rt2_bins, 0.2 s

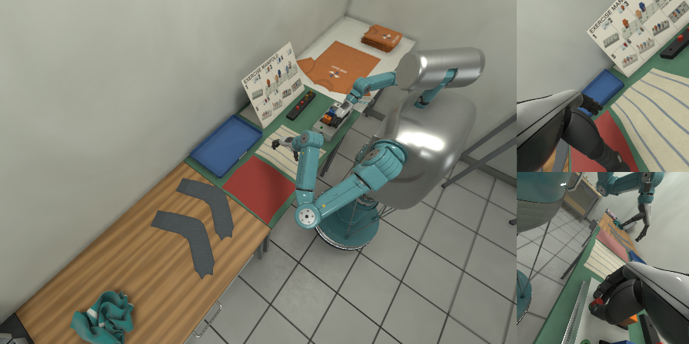R 338 -113 73, 2 8 -100, 26 96 8, 9, tips 15 33 124, 24 57 126, 6 58 125. L 425 259 158, 0 0 -100, -100 0 0, 96, tips 15 12 123, 21 -106 124, 4 -106 125. Base. Camera 141 807 1064, 31 -37 -87, -78 -62 -1

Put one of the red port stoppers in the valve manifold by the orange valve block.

0 128 128 126 128 128 128 221 128 125 128 128 130 128 128 129 128 128 128 128 128 128 128 0 128 128 128 128 128 128 128 128 128 128 128 128
